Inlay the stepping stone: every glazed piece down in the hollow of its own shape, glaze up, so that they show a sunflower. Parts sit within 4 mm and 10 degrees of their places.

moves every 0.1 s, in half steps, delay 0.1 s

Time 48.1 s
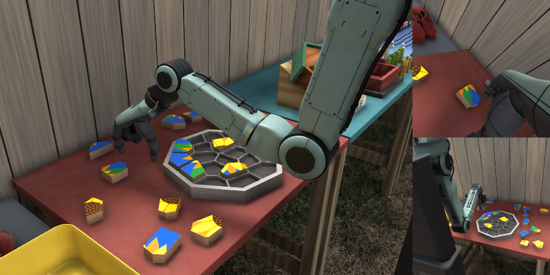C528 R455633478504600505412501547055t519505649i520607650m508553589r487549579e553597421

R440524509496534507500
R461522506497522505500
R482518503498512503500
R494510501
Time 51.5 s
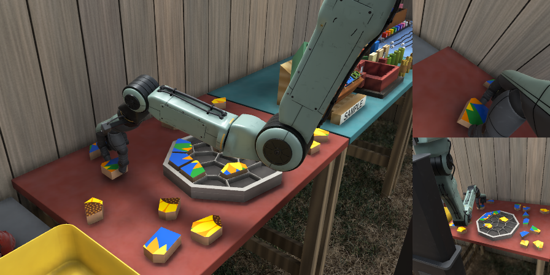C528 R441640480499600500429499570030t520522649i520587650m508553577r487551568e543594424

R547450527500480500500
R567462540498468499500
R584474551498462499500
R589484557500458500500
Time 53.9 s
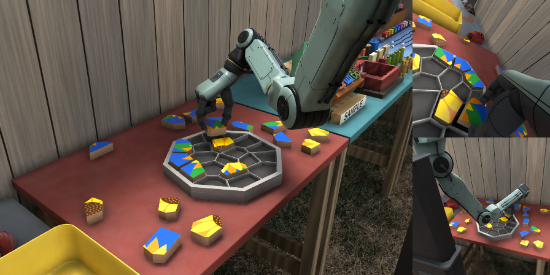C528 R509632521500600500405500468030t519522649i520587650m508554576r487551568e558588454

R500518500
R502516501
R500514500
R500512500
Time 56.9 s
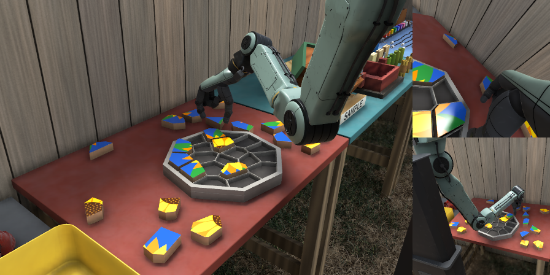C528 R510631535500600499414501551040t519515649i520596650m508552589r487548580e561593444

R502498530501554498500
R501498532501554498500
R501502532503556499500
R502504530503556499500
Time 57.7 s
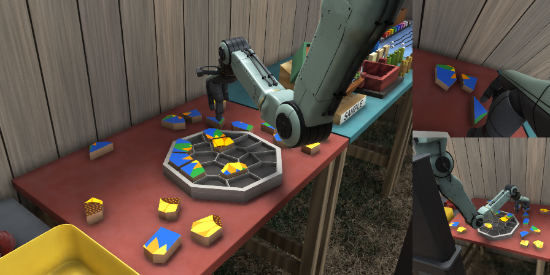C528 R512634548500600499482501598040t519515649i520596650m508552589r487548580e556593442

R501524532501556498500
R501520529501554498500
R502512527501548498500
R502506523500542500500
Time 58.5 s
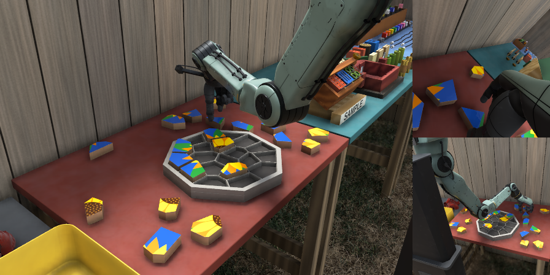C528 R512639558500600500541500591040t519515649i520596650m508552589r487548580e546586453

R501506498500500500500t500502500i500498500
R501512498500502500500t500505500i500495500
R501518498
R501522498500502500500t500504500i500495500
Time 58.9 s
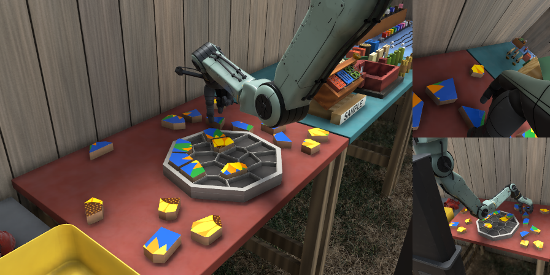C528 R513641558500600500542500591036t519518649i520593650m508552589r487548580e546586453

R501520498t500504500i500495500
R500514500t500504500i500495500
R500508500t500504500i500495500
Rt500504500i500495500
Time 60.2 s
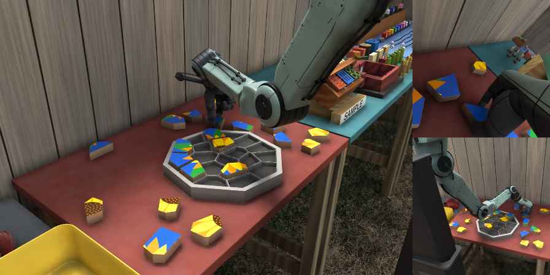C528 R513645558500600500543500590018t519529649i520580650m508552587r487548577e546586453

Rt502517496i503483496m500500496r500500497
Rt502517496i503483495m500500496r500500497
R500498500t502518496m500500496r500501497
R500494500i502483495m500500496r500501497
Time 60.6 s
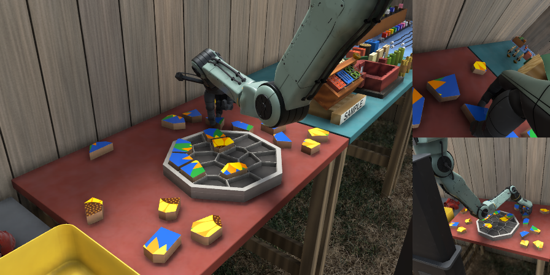C528 R513645558500600500543500590017t519530648i521579650m509552582r487548573e546586453

R500486500m500500496r500501497
R501470498500502500500m500501497r500501497
R501460498500504500500
R499462494500512500500
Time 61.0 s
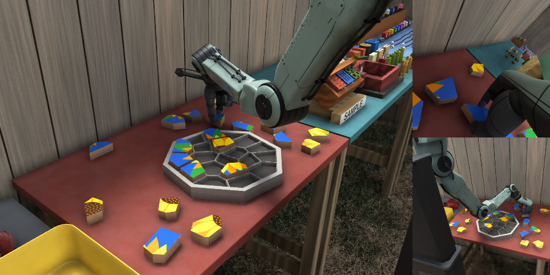C528 R513640558500600500544500590017t519529649i520579650m509553577r487550569e546586453

R498474489500524500500m500501499r500502499
R496486483498538499500
R496492481498546499500
R497490479501550498500
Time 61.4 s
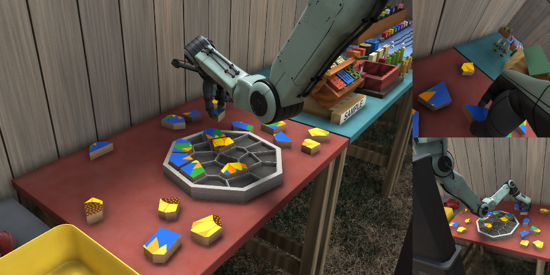C528 R512635555500600500562500578018t519529649i520579650m509554576r487552568e543585455

R495488478498552499500
R495490478498552499500
R497492479498550499500
R497498479498546499500
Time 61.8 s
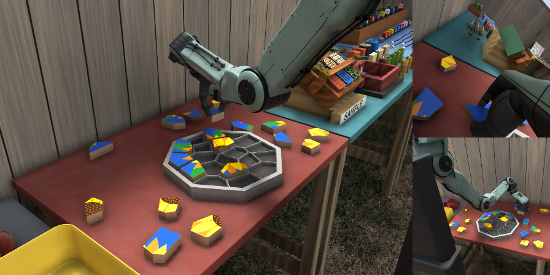C528 R512633550500600500588500548018t519529649i520579650m509554576r487552568e536580460

R498500485498538499500
R499500490500524500500
R499498494500512500500
hold
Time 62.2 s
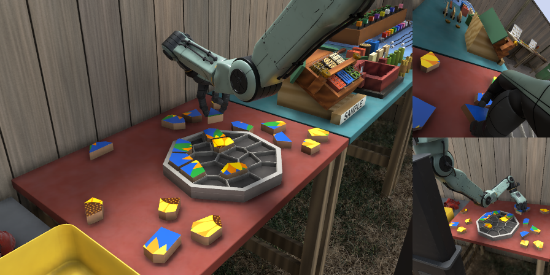C528 R511633547500600500597500525018t519529649i520579650m509554576r487552568e532575464

hold
hold
R500502500
R500504500
R500510500
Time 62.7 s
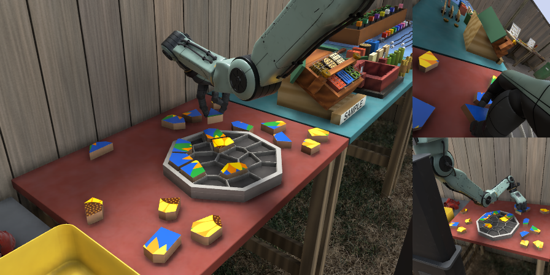C528 R511633547500600500597500525018t519529649i520579650m509554576r487552568e531575464

R500516500
R500522500
R500524500
R500524500
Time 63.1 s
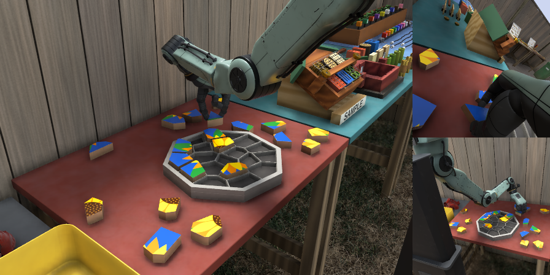C528 R511637547500600500597500525018t519529649i520579650m509554576r487552568e531574465

R500522500
R500522500
R500520500
R501512498t503519495
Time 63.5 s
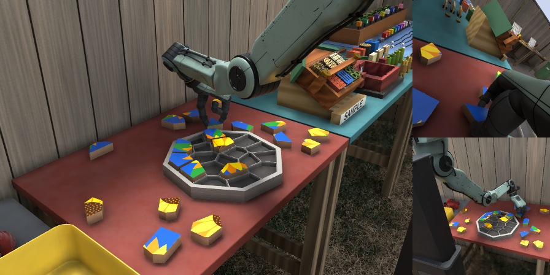C528 R511642547500600500597500525018t519529649i520579650m509554576r487552568e531574465

R500504500
R500502500
hold
hold
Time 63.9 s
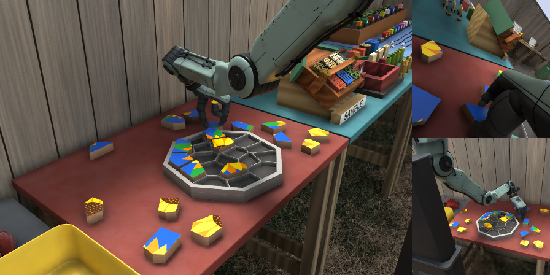C528 R511644547500600500597500525018t520530648i520579650m509554576r487552568e531574465

hold
Rt501509498i501491498
Rt499500500i500499500
Rt500499500i500501500
hold
Rt501500500i500501500
Rt500499500
Rt500495500i499505500m500500501r500500501
Rt499492500i499509500m500499506r500498505
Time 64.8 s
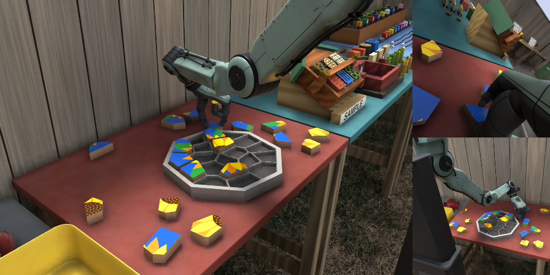C528 R511644547500600500597500525021t520527649i520582650m509554576r487552568e531574465

Rt500492500i500510500m500500507r500499506
Rt500496500m499500507r500499506
Rm499500507r500499506
Rm500499506r500498505
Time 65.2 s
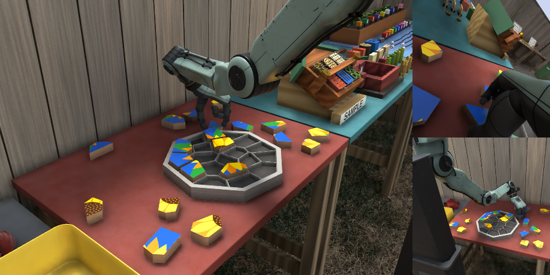C528 R511644547500600500597500525034t520519649i520592650m508553583r487551574e531574465

Rr500498504
hold
R500496500m500500501
R501492498499500502500
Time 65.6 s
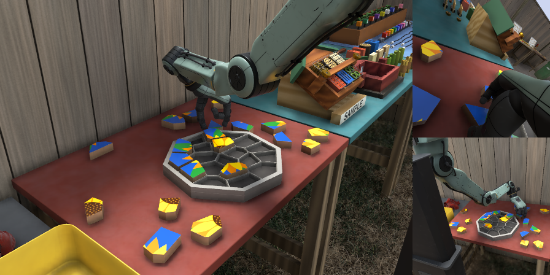C528 R511644547500600500597500525034t520519649i520592650m508552589r487548579e531574465

R501484498499494502500
R500476500500484500500
R500476500500472500500
R500488500500460500500
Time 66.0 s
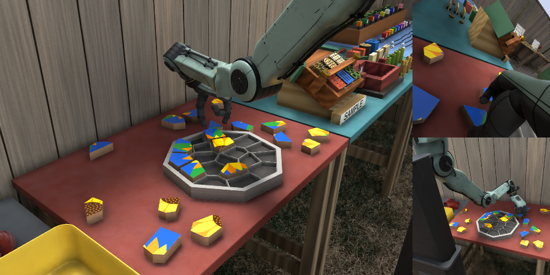C528 R511641547500600500595500530034t520519649i520592650m508552590r487548579e532576463

R500496500500450500500
R500500500500446500500
R500500500502446501500
R501500498502446501500
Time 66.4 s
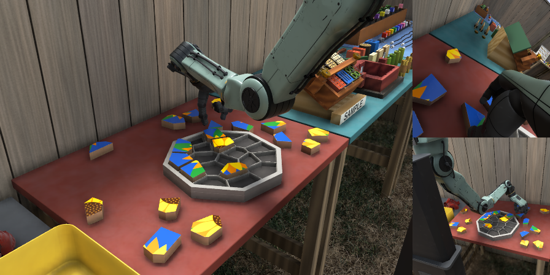C528 R511639547500600499578501562034t520519649i520592650m508552590r487548579e539584454

R499496497502446501500
R498490499500446500500
R500490500500446500500
R500492500502446501500
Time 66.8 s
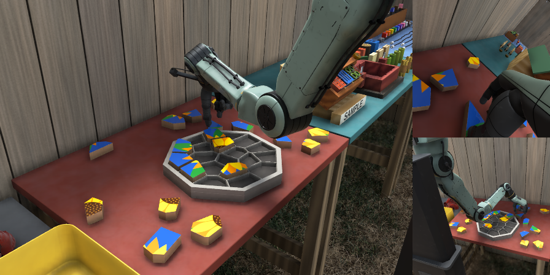C528 R511638546500600499546501589034t520519649i520592650m508552590r487548579e547590446

R501494498502446501500
R501496498500446500500
R500500500500446500500
R500502500500446500500
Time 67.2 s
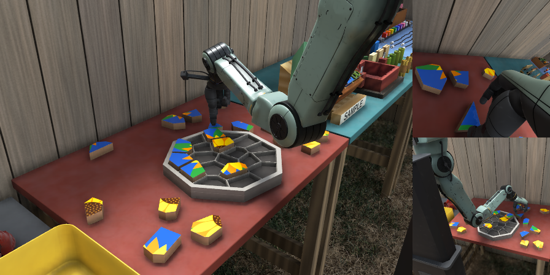C528 R511637546501600499506501600034t520519649i520592650m508552590r487548579e553593441

R501502498500446500500
R500500500499446502500
R500500500499446502500
R500500500500446500500
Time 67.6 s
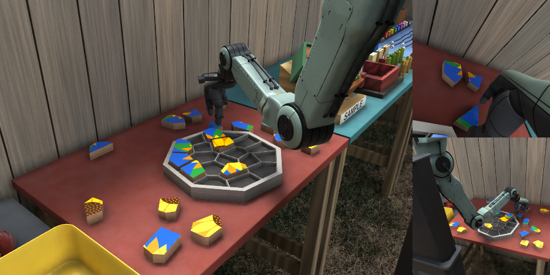C528 R511637546501600500465501594034t520519649i520592650m508552590r487548579e557593441

R500500500500446500500
R500500500499446502500
R502500501499446502500
R503500499500446500500
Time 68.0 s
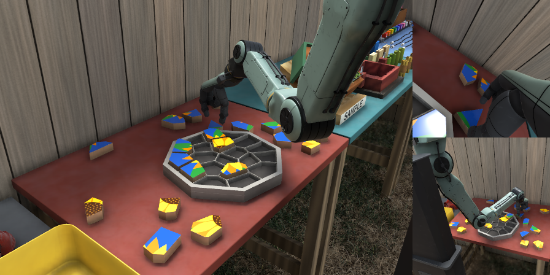C528 R511637546501600500430500571034t520519649i520592650m508552590r487548579e559592447

R500500500500446500500
R500500500498446499500
R500500500498446499500
R500500500500446500500
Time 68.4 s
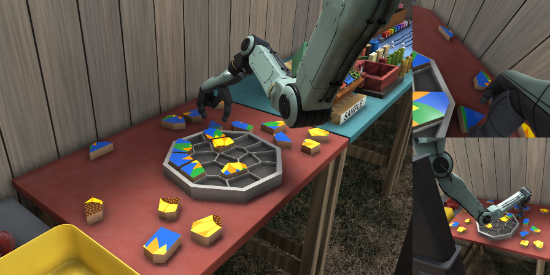C528 R511637546501600500407500536034t520519649i520592650m508552590r487548579e559587456

R500500500500446500500
R500500500498446499500
R500502500498450499500
R500506500499460502500
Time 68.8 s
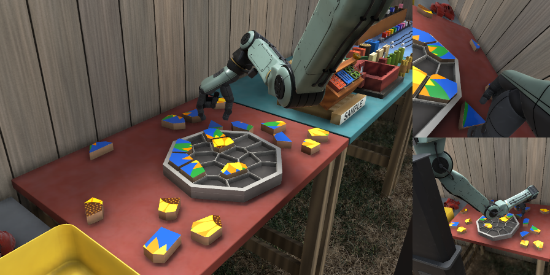C528 R511637546501600501400501495034t520519649i520592650m508552590r487548579e558580468

R500508500499474502500
R501508498500488500500
R501506498501496498500
R500502500
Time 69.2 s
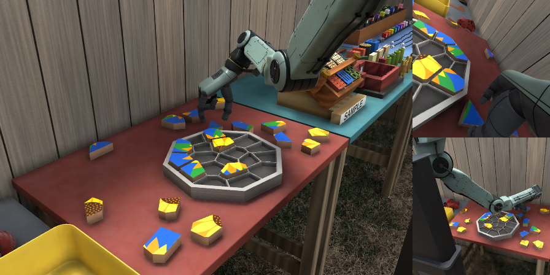C528 R511639546500600500404500474034t520519649i520592650m508552590r487548579e556575475

hold
hold
R499510502497502501500t500502500i500498500
R499522502t500505500i500494500
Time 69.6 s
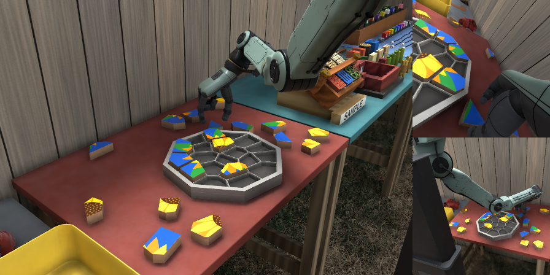C528 R511639546500600501404500473034t520519649i520592650m508552590r487548579e556574475

R499526502500502500500
R499524502500502500500t500505500i500494500
R500514500t500504500i500494500
R500504500t500504500i500494500
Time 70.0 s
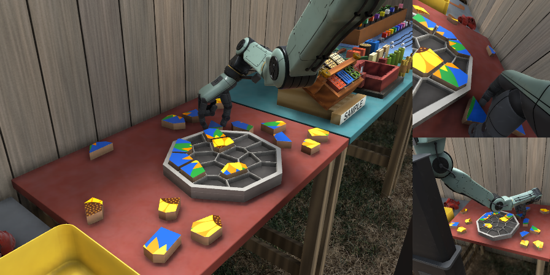C528 R510644547500600499403500475025t520525649i520586650m508552590r487548579e556573477

Rt499504500i500493500
Rt500504500i501493500
Rt499500500i500497500
Rt501506499i501493498m500500499r500500499
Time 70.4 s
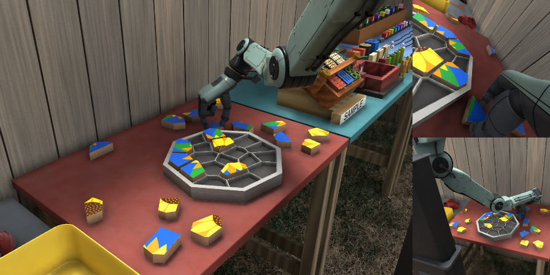C528 R510645547500600499403500475020t519527649i520580651m508552590r487548579e556573477

Rt501512497i501488496m500500496r500500497
Rt502518496i503484495r500500496
Rm500500496
R500498500t502518496i503484496m500500496r500500497
R500492500m500500496r500500497
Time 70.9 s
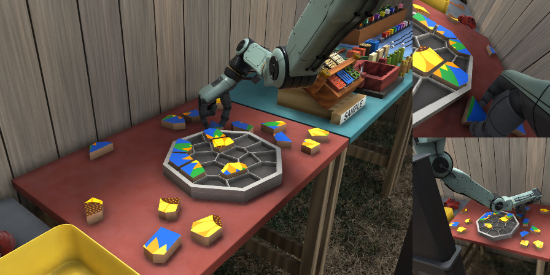C528 R510645547500600499403500475018t520529649i521578650m508553585r487548576e556573477

R500482500t502518496i502483495m500500496r500500497
R500462500m500500496r500501497
R501442498500504500500t502518496i502482495m500500496r500501497
R505440492500516500500m500500497r500501497
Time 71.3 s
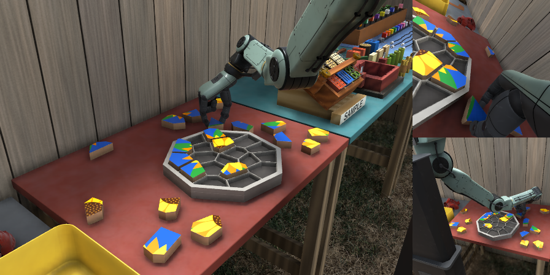C528 R510640547500600499403500475017t520529649i521578650m508553580r487549572e556574476

R510450485500526500500m500501497r500501497
R514470478500538500500
R516486475499548502500
R517494470499552502500r499502499
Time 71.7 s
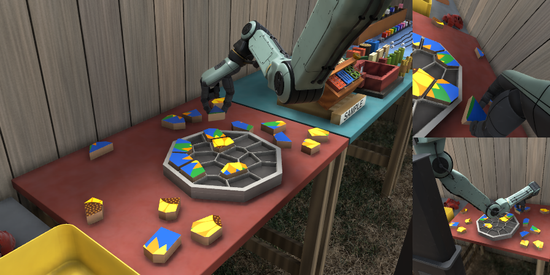C528 R512629544500600500400500494018t520529649i520578650m508554576r487550568e559581467

R517496470500552500500
R517498470498552499500
R517498470498552499500
R518500471500552500500
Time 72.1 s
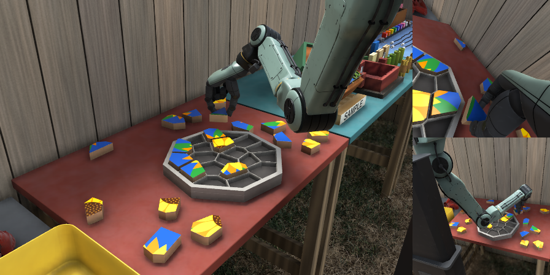C528 R516628537500600499406500534018t520529649i520578650m508554576r486552567e562591450

R518500471500554500500
R517502470500554500500
R517504470500552500500
R518506471500552500500
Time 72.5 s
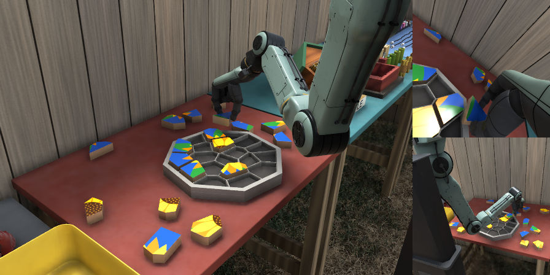C528 R520628531499600500428500569018t520529649i520578650m508554576r486552567e564596434

R518506471501552498500
R514506474501546498500
R511504479500538500500
R509502487498524499500
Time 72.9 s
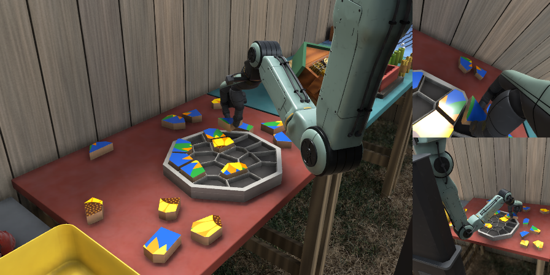C528 R524630525499600501459499591018t520529649i520578650m508554576r486552567e566598421

R504500493498512499500
hold
hold
hold
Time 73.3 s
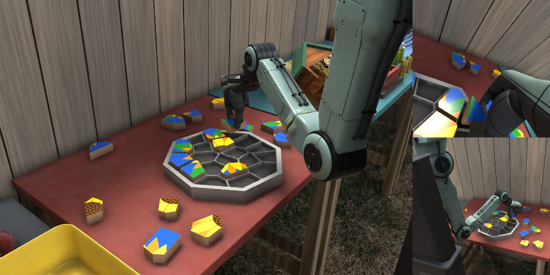C528 R525630523500600500471500596018t520529649i520578650m508554576r486552567e567599418

R502506501500502500500
R501514503500504500500
R501520503500504500500
R502520501
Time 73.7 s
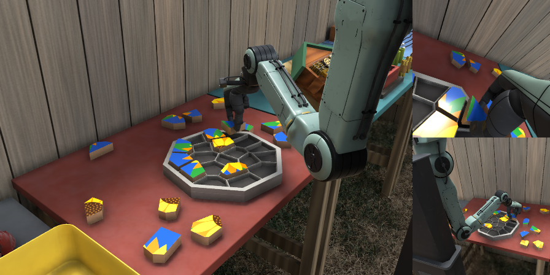C528 R525632523500600500473500596018t520529649i520578650m508554576r486552567e567599418

R501518498
R500516500
R500514500
R500512500
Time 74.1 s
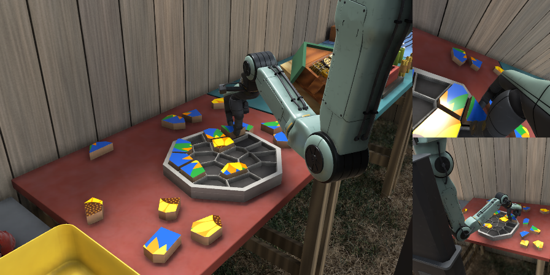C528 R525636523500600500473500596018t520529649i520578650m508554576r486552567e567599417

R500510500
R500508500
hold
hold
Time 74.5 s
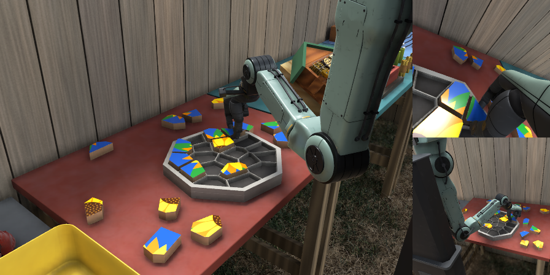C528 R525639523500600500473500596018t520529649i520578650m508554576r486552567e567599417

hold
R500500500t501509498i501491498
R500502500t500501500i500499500
Rt500499500i500501500
hold
Rt500500499i500501500
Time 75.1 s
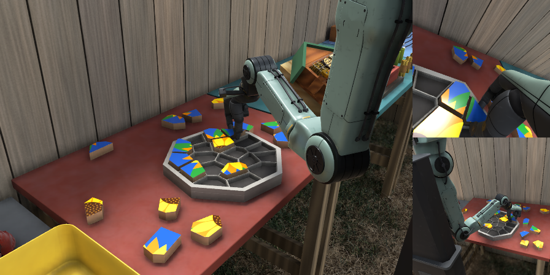C528 R525639523499600500473500596021t519527649i520579650m508554576r486552567e567599416

R500500500i500502500
R500496500t500496500i499507500m500500501r500500501
R499488502t500492500i499513499m500499506r500498505
R499476509t500490500i499513499m500500507r500499506
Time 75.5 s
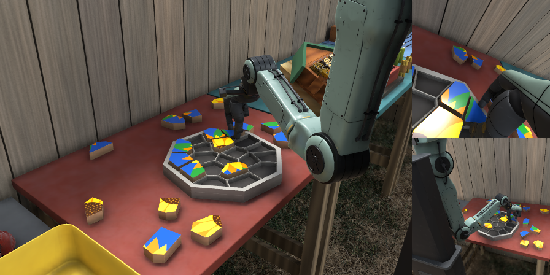C528 R525638523500600500473500596025t519525648i520583650m508554577r486552568e567599416

R498470522t500490500i500511500m500500507r501499506
R494474551m500500507r501499506
R489482581t500498500m500499506r500499505
R485492605t500501500r500498504
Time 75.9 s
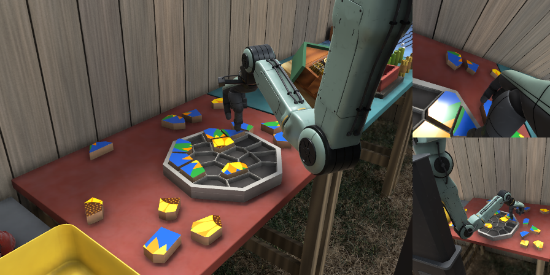C528 R524632531500600500473500596042t519514648i520596650m508553586r487550576e565598423

R486500615r500499503
R489514607
R490524591
R493526560m499500501
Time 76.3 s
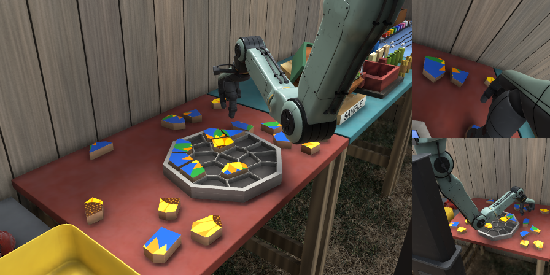C528 R522634555500600499473501596040t519515648i520597650m508552589r487548580e559592444

R496522528
R499514509
hold
hold
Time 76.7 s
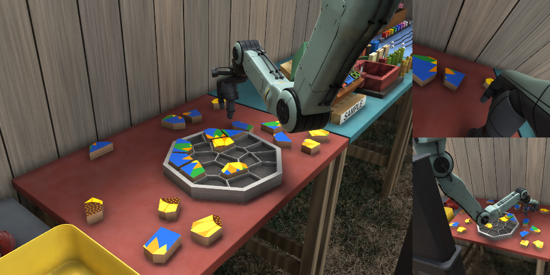C528 R521638561500600499473500596040t519515648i520597650m507552590r487548580e558589452

hold
Re500506500
Re499516502
Re499524502
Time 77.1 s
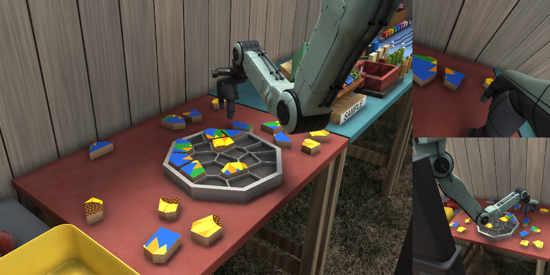C528 R521638561500600500473500596040t519515648i520597650m507552590r487548580e558590451

Re500526504
Re500524504
R500500500
Re499508502
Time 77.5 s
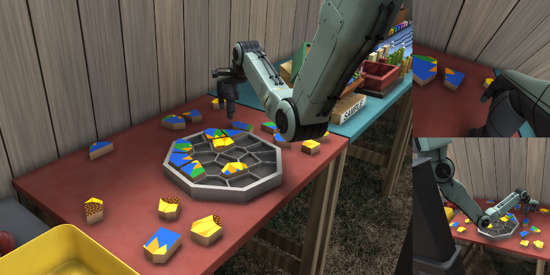C528 R521638561499600500473500596040t519515648i520597650m507552590r487548580e558595452

hold
hold
hold
hold
R499502509
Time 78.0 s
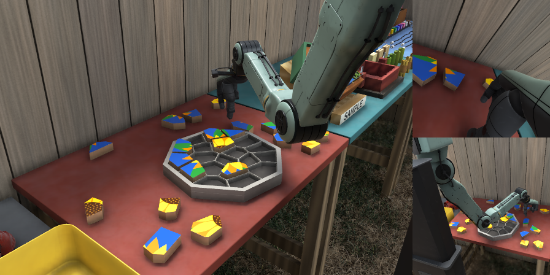C528 R521638561500600500473500596040t519515648i520597650m507552590r487548580e557596452

R498500522
R494496551500498500500
R491494577
R489496588500498500500
